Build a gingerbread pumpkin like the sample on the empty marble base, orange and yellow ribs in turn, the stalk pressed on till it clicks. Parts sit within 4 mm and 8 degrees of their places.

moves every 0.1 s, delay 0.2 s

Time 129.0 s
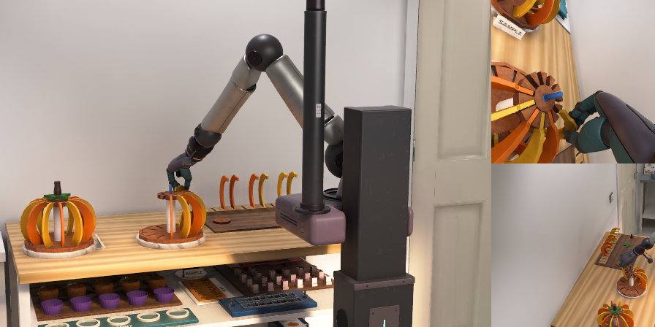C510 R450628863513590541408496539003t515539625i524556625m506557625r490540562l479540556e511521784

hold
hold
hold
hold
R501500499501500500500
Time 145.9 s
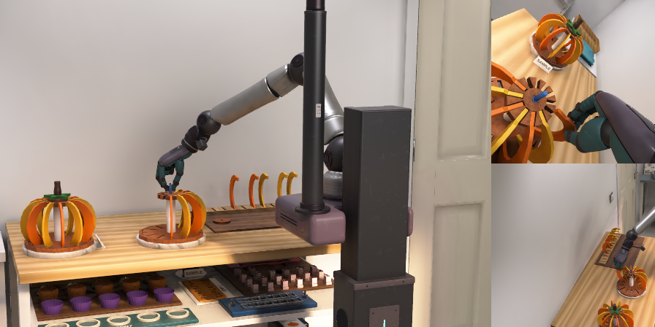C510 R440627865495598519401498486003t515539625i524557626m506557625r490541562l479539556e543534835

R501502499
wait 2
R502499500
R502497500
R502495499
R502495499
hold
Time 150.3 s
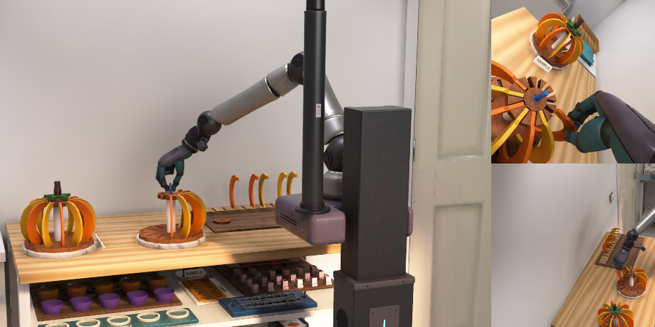C510 R440627865494598521401497486003t515539625i524557626m506557625r490541562l479539556e543533835

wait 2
R502499500
R502497500500499500500
R502495500
R501495499499500500500
hold
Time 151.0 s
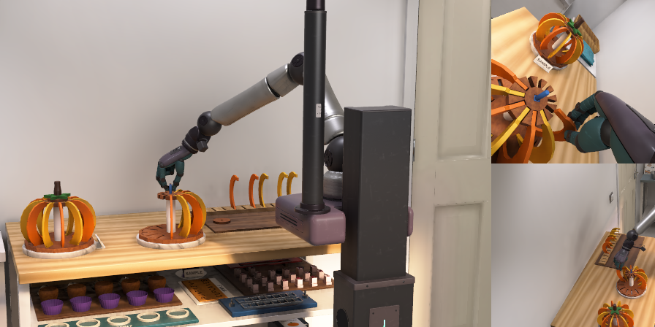C510 R440627865494598521401497486003t515539625i524557626m506557625r490541562l479539556e543533835

hold
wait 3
R501500500
hold
R501501500
R502501499
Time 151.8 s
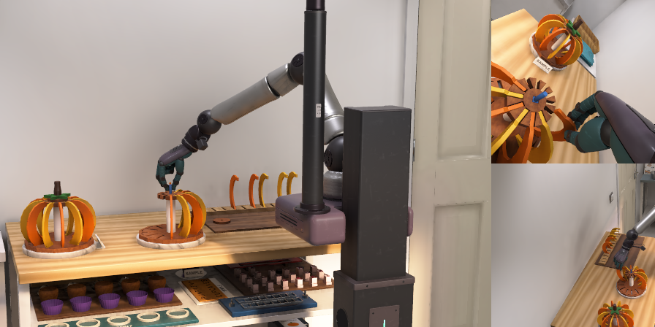C510 R440626865494598520401497486003t515539625i524557626m506557625r490541562l479539556e543533835

R502501499
R502501499
R501502500
R501502499
R501502499
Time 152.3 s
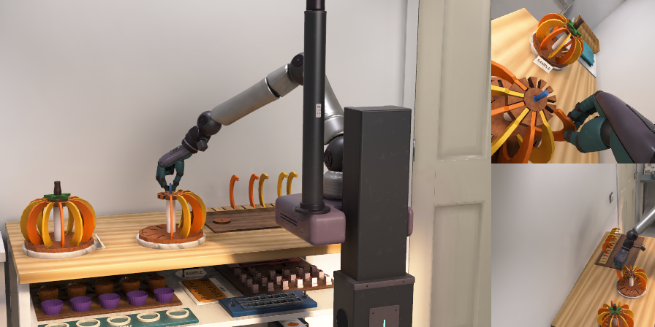C510 R440627865494598520401497486003t515539625i524557626m506557625r490541562l479539556e543533835

R502502499
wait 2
R502499500
R502497500
R501496499
R501495499
hold
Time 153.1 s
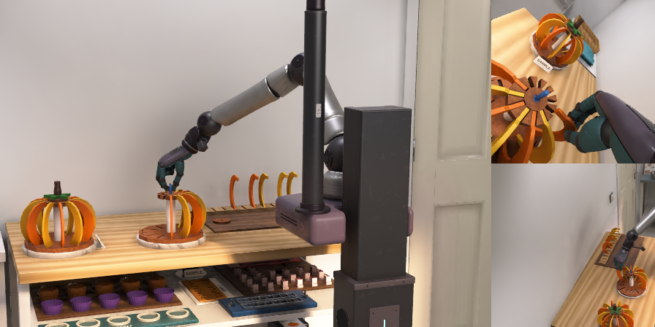C510 R440627865494598520401497486003t515539625i524557626m506556625r490541562l479539556e543534835

hold
R502498499
hold
hold
hold
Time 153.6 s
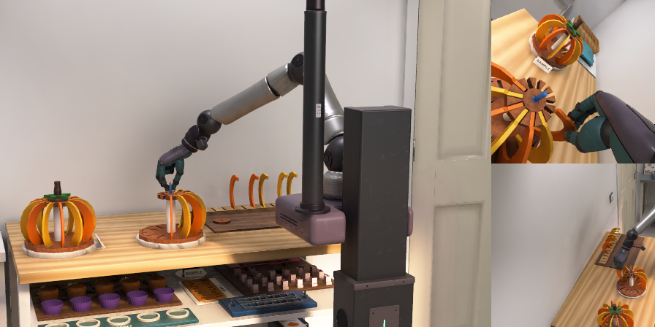C510 R440626865494598520401497486003t515539625i524557626m506557625r490541562l479539556e543533835

hold
R501500499501500501500
hold
R502501499
R502501500
R502501500
R501502500
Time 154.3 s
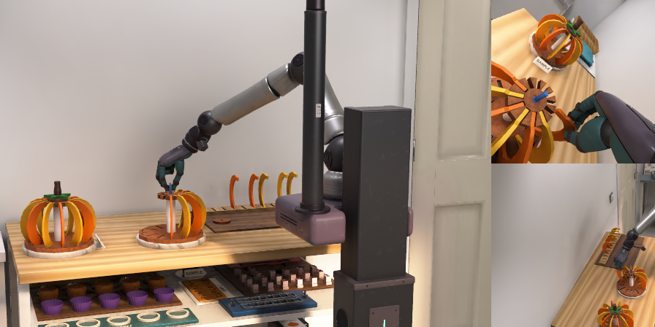C510 R440627865494598521401497486003t515539625i524557626m506557625r490541562l479539556e543533835

R501502499
R501502499
R501502499
hold
R502502499
R502502499
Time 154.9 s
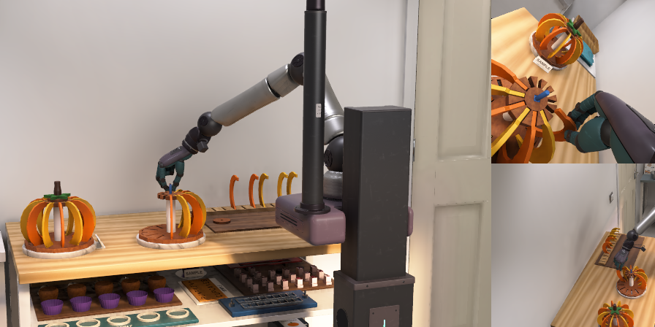C510 R440627865493598521401496486003t515539625i524557626m506556625r490541562l479539556e543533835

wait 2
R502499500
R502497500
R502495499
hold
R501495499
R501497499
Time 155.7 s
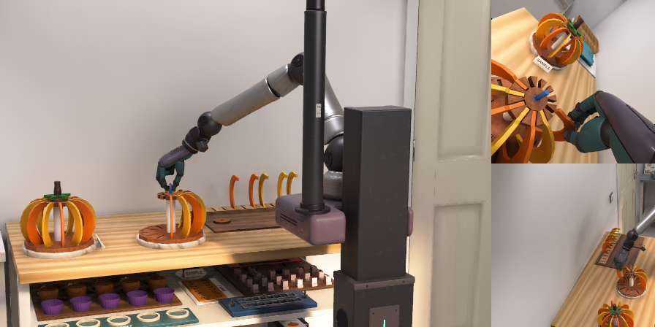C510 R440627865494598521401497486003t515539625i524557626m506557625r490541562l479539556e543533835

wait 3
R501500499
hold
R501501499
R501501499
R501501499
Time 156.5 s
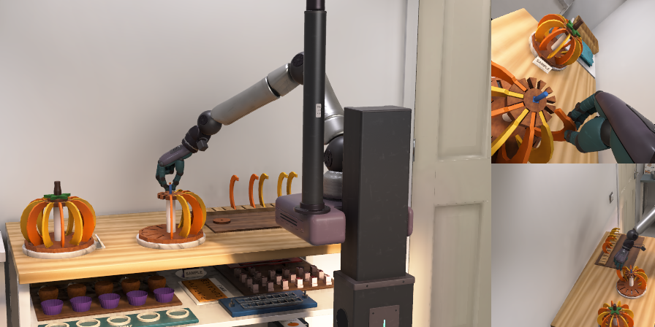C510 R440626865494598521401497486003t515539625i524557626m506557625r490541562l479539556e543533835

R502502499
R502502499
R502502499
R501502500
hold
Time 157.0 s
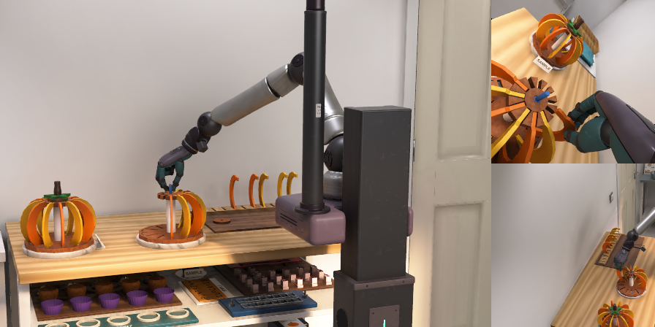C510 R440627865494598521401497486003t515539625i524557626m506557625r490541562l479539556e543533835

hold
hold
hold
R502499499501499500500
R502499499502499500500
R502499498504499500500
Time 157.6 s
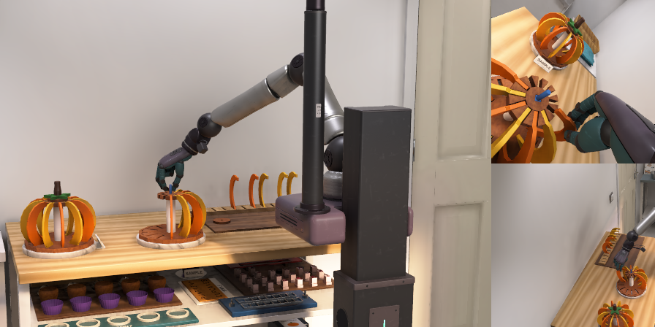C510 R440628865494598521401497486003t515539625i524557626m506557625r490541562l479539556e543534836

R502499497505499500500
R502500495505499500500
R502500494505500501500
R502500494504500501500
R502500495504500501500
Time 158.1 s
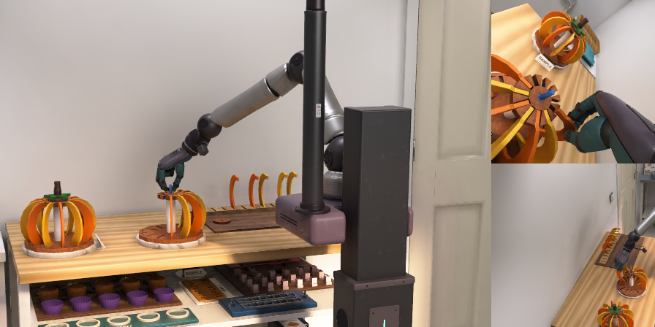C510 R440629864493596526401498484003t515539625i524557626m506557625r490541562l479539556e542532833

hold
hold
R501499499t499504499i499497499r500500499l500501499
hold
hold
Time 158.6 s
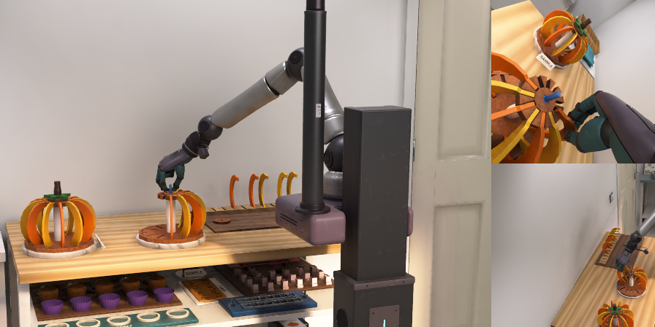C510 R440629863493595530401497484003t515539625i524557626m506557625r490541562l479539556e541530832

R501501498501500499500
R501503497
R501504497502500499500
R502504497t500503499i500498499m500498500
R502503498t500501500i500499500m500499500
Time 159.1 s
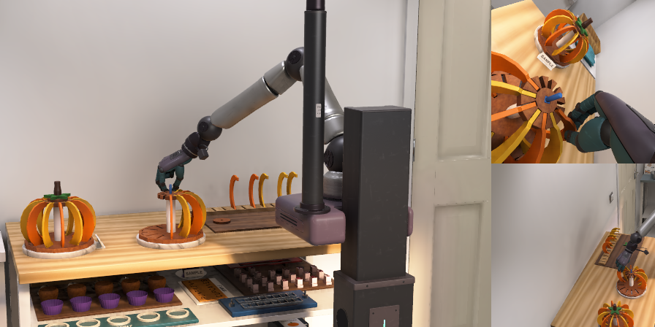C510 R440630862493595530401498484003t514539625i524557626m506557625r490541562l479540555e540530831

Rt500499500i500501500m500501500
Rt500497500i500503500m500504500
Rt500496500i500504500m500505500
Rm500503500
Ri500501500m500500499r500500502l500500502
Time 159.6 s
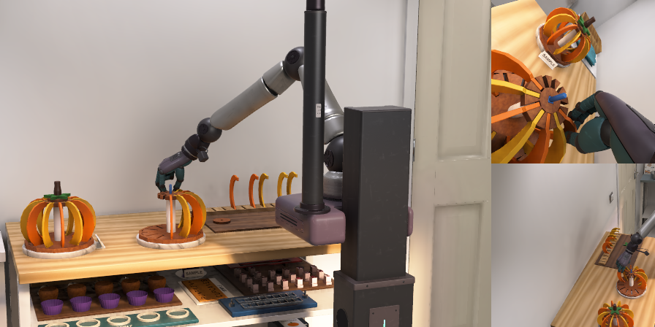C510 R440631862494595531401499484009t514536625i524559626m506560626r490541562l479540555e539530830

Ri500499500m500499500
Rm500499500r500499503
Rt501500499r500500502l500500502
Rr500500502
hold
Rl501499501
hold
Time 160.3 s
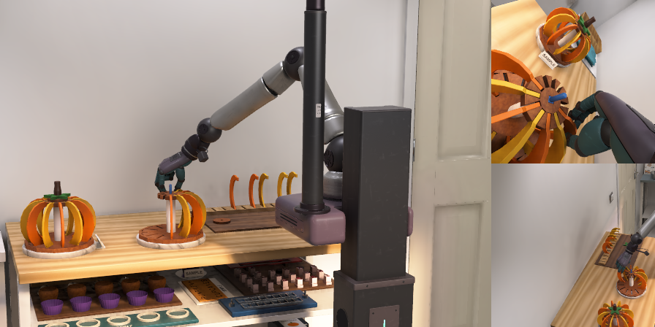C510 R440631862494595531401499484011t515534624i524560626m506560625r490541566l479539559e539530830

hold
R502487500
R505476503t500498501i500502500m500502500
R516472515501499501500
R529476529t500499500
R543485545500498500500
R553492555500497500500
